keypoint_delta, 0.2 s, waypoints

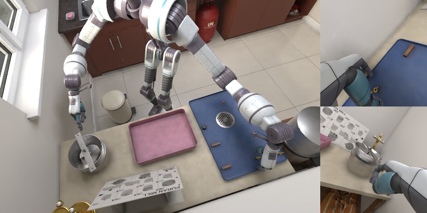R -604 1010 524, -1 97 -26, -5 -26 -97, 0, tips 45 96 117, 40 136 150, 8 50 80. L 459 1077 255, 2 97 23, 5 -23 97, 48, tips 22 -10 153, 21 -103 155, 9 -54 93. Base. Camera 1113, -8 86 50, 100 9 0

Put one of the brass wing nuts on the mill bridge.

R500499500500501501500501501t500500500i500499500m500500500 L500500486500499503500501493t500500500i499490500m500500500 B500500500
